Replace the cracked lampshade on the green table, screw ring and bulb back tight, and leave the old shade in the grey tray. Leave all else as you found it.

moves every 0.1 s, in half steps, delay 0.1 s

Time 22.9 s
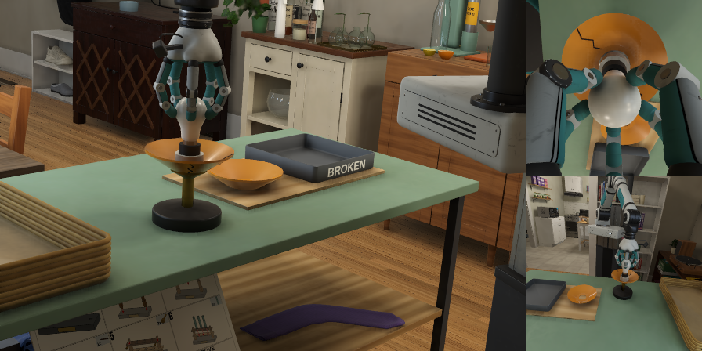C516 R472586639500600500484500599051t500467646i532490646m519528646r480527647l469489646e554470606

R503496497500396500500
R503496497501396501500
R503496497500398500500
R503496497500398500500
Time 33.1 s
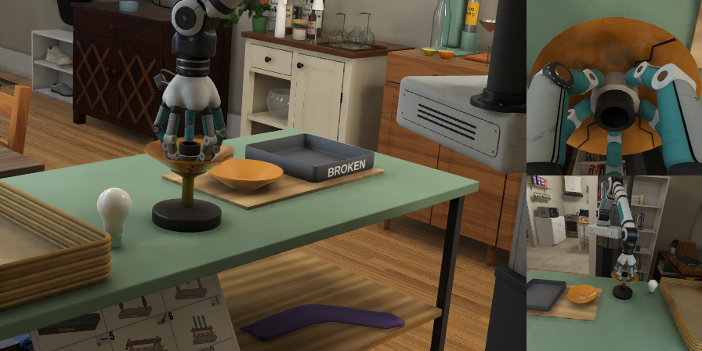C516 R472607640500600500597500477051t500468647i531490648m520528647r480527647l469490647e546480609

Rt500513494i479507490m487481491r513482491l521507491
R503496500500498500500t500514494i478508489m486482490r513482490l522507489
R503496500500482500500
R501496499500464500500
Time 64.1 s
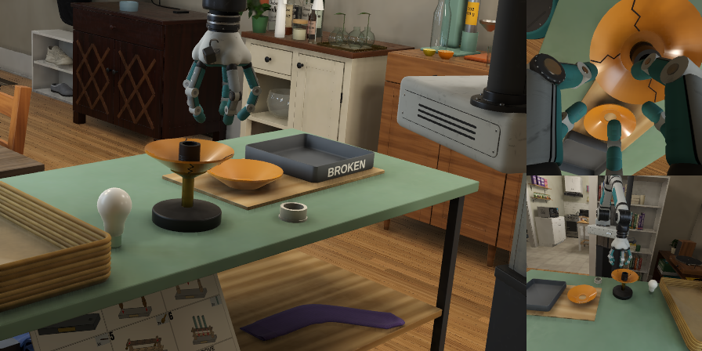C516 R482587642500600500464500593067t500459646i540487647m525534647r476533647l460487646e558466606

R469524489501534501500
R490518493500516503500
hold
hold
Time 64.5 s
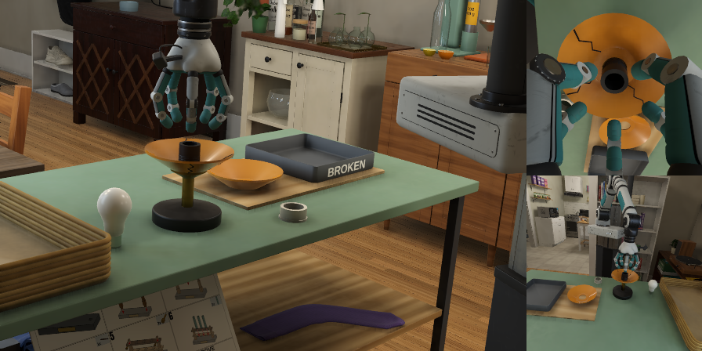C516 R472590639500600500493500600067t500459646i540487647m525534647r476533647l460487646e552472606

hold
Rt500499500r500501500
Rt500488503i511497502m507509502r493510502l489496503
R503498500t500461501i535489501m522530501r478531501l464488501
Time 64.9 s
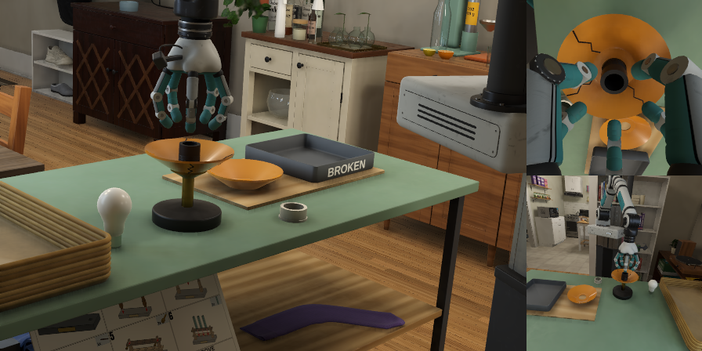C516 R472590639500600500494500600068t500458647i540487647m525534647r476534647l460487646e552472606

Rt500443491i554483492m536550490r465547491l442481490
Rt500442480i559481480m536549481r465547483l442481481
Rt500463481i542486480m525534480r475535480l460487480
Rt500482488i522493486
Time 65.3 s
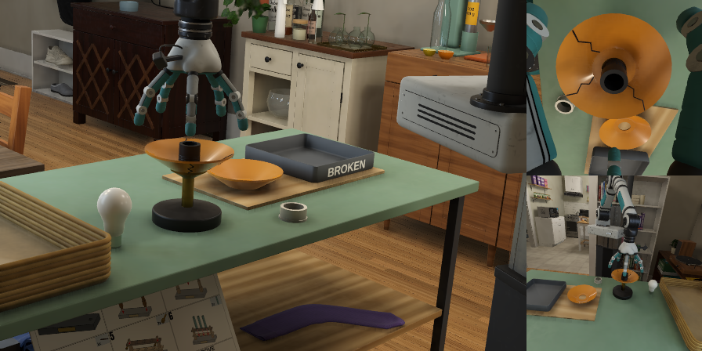C516 R472590640500600500493500600158t500394636i599468638m562585638r439583639l400467638e552472606

Rt500491493
hold
Rt500499498
R503500500t500502500i498500501m499499501r501498501l502501501
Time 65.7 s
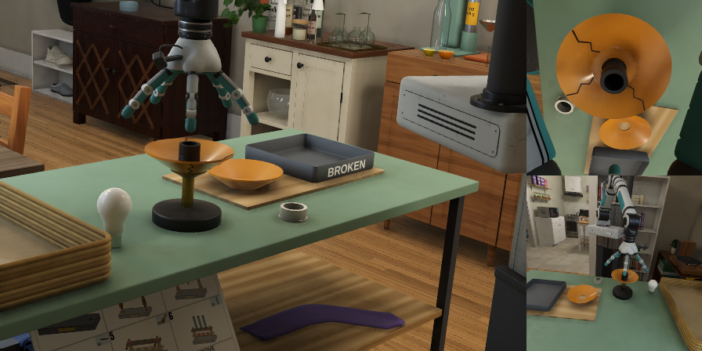C516 R472590640500600500493500600158t500383628i612464629m570595629r431596629l389464630e552472606

R503518500t500505504i494502504m496495504r503495504l506502504
R503538497t500508506i491503505m494492505r505492505l509503505
R503550497t500510509i490503507m493491507r506491507l510503507
R501552499t500511509i490503507m494492507r507491508l510503508
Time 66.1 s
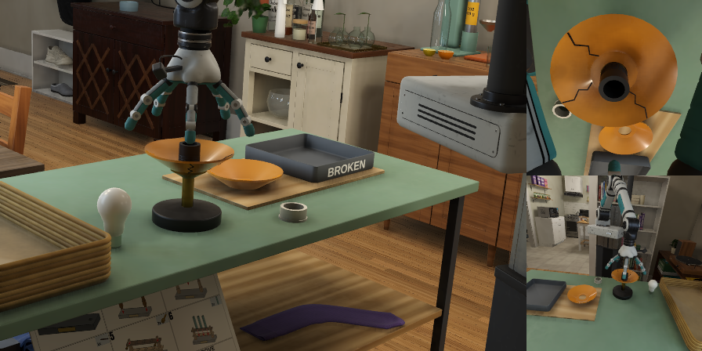C516 R472596639500600500493500600158t500389632i605466634m565589634r435589633l396466634e551474607

R503540500500500500500t500505504i496501503m497496504r503496504l505501504
R504524498t500505503i497501502m497496503r503496503l505502503
R504510498t500501500i497501501
Rt500504502i492503504m495494504r505494504l508503504
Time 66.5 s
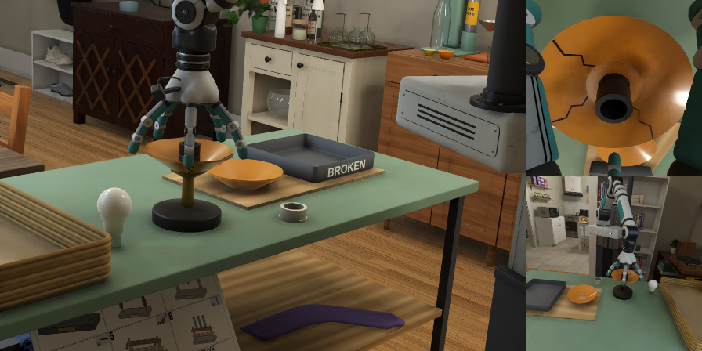C516 R472605640500600500493500600158t500398639i599468638m560583639r440583639l404469640e547479608

Rt500500501i498501501m499499501r500499501l500500501
Rt500501500i498501501m499498501r501498501l502500501
Rt500499500i502499499m501501500r499501500l499499500
Rt500503502i499500502m498498502r502497502l503501502
Rt500504504m498497503r502497503l504502503
Rt500506503i497501502m497496503r503496503l505502503
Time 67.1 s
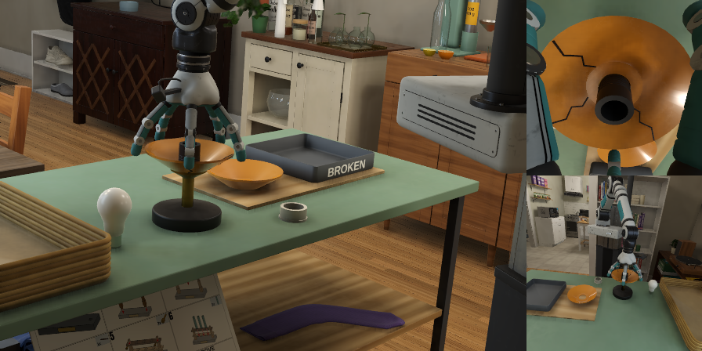C516 R472605639500600500493500600158t500401641i595469641m557579642r442579642l408470643e547479608

Rt500505503i494502504m497496503r503496503l505502503
Rt500505502i494502503m497495503r503495503l505502502
Ri495502503m497496503r503496503l505501502
Rt500503502i495502503m497496502r503496502l504501501
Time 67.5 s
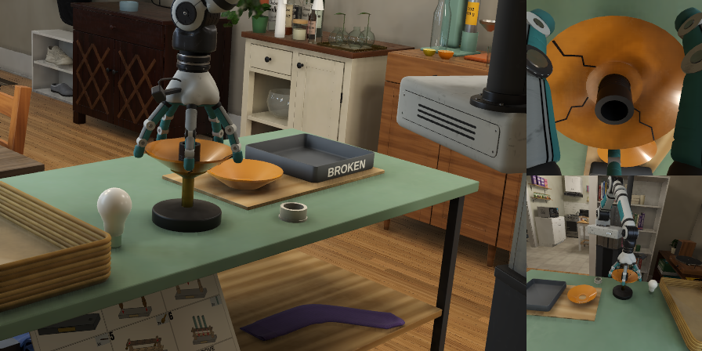C516 R472605639500600500493500600158t500407645i589471644m554574646r446574646l414472646e547479608

Ri496501502m497496501r503496501l505501500
Rt500503501i496501501m497496500r503496500l505502500
Rt500504500i499500500m500501500r500501500l499500500
Rt500504500i501500500
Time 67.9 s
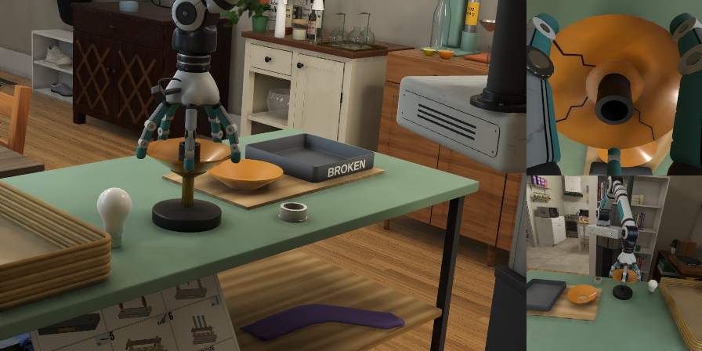C516 R472605639500600500493500600158t500411646i586472646m552572646r448571646l417473646e547479608

Rt500501501i494502502m496495502r504495502l507503502
Rt500505502i487504504m492488503r508488503l515505503
Rt500510504i481506505m488482504r512484504l520506504
Rt500512504i481507505l519506504
Rm489486504
Ri481506505
hold
Rm490485504r510487504
hold
R501494499
R501476499
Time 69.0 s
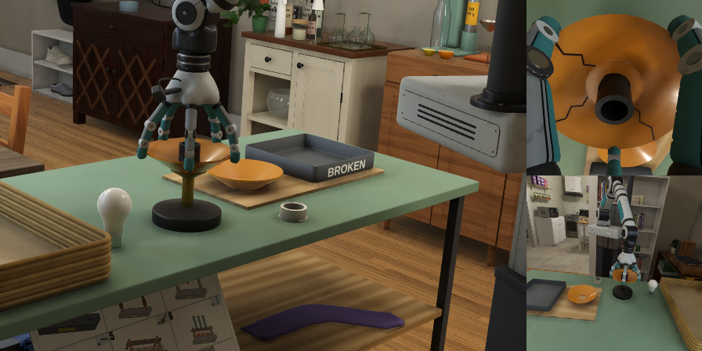C516 R472605639500600500493500600157t500412647i584472646m551570647r450569647l419473646e547479608

R503454500
R504442498
R504438501i481504505l519506504
R513440518
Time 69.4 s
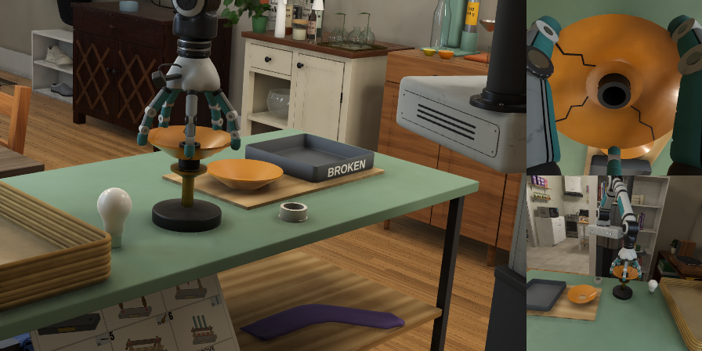C516 R472597639500600500493500600157t500412647i584472646m551570647r450569647l419473646e550475607

R525448538
R541462564
R556478586i481506505m491485504r509487503l520505504
R563490596500502500500
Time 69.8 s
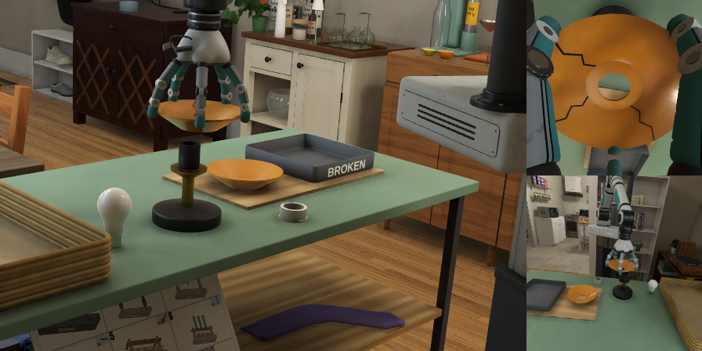C516 R477586648500600500493500600157t500412647i584471646m551569647r450569647l419473646e556470609

R563496596
R562500597
R562506597
R563510596
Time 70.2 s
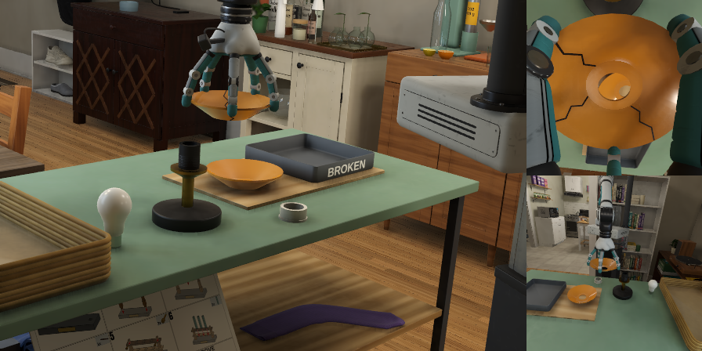C516 R491586670500600500494500600157t500412647i584471646m551569647r450568647l419473646e562469619

R562512595501502499500
R560512596
R562516595
R560520593
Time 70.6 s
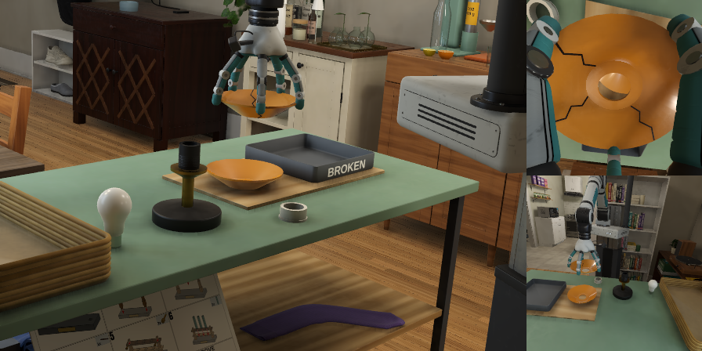C516 R505589692500600500495500600157t500412647i584471646m551569647r450568647l419473646e566474629

R560522593500502500500
R560526593
R560530593i481505505l520504504
R559534589
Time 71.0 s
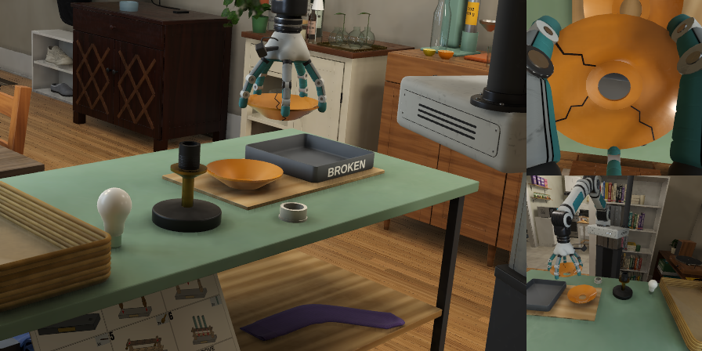C516 R518595713500600499496501600157t500412647i584471646m551569647r450568647l419473646e571482641

R557538588501502501500
R555548585
R550560578
R538576556
